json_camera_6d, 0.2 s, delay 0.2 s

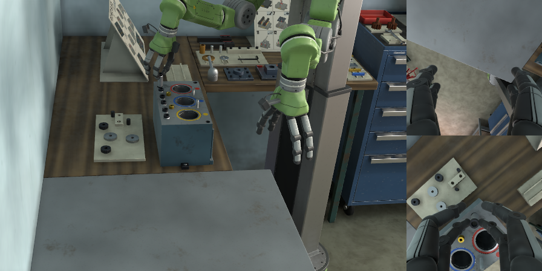R -157 -214 1944, -27 76 59, 51 -41 76, 26, tips 18 -21 147, 18 20 146, -18 15 148, -18 -15 148. L 196 16 1422, -6 86 51, -52 -46 72, 126, tips 18 74 147, 18 -74 147, -18 -74 147, -18 74 147. Base. Camera 1017, 6 -86 -51
{"right": {"position": [-0.157, -0.214, 1.944], "rotation": [-0.818, -0.507, 0.271, 0.506, -0.411, 0.758], "gripper": 0.026, "thumb": [0.018, -0.021, 0.147], "index": [0.018, 0.020, 0.146], "middle": [-0.018, 0.015, 0.148], "ring": [-0.018, -0.015, 0.148]}, "left": {"position": [0.196, 0.016, 1.422], "rotation": [-0.852, 0.224, -0.474, -0.521, -0.463, 0.718], "gripper": 0.126, "thumb": [0.018, 0.074, 0.147], "index": [0.018, -0.074, 0.147], "middle": [-0.018, -0.074, 0.147], "ring": [-0.018, 0.074, 0.147]}, "base": [0.000, 0.000, 0.000]}

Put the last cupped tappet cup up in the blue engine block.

{"right": {"position": [-0.157, -0.207, 1.948], "rotation": [-0.819, -0.506, 0.271, 0.505, -0.411, 0.759], "gripper": 0.026, "thumb": [0.018, -0.021, 0.147], "index": [0.018, 0.020, 0.147], "middle": [-0.018, 0.006, 0.144], "ring": [-0.018, -0.005, 0.145]}, "left": {"position": [0.196, 0.016, 1.422], "rotation": [-0.852, 0.224, -0.474, -0.521, -0.463, 0.717], "gripper": 0.126, "thumb": [0.018, 0.074, 0.147], "index": [0.018, -0.074, 0.147], "middle": [-0.018, -0.074, 0.147], "ring": [-0.018, 0.074, 0.147]}, "base": [0.000, 0.000, 0.000]}
